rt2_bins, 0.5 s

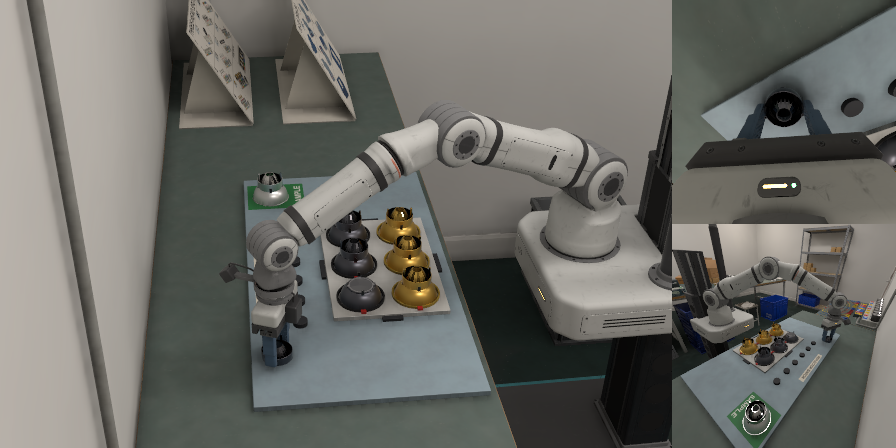R 714 272 31, 0 0 -100, -41 -91 0, 54. Base. Camera 772 1612 1166, -10 -83 -54, -99 12 0

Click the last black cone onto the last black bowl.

0 107 110 144 129 128 88 153 128 128 128
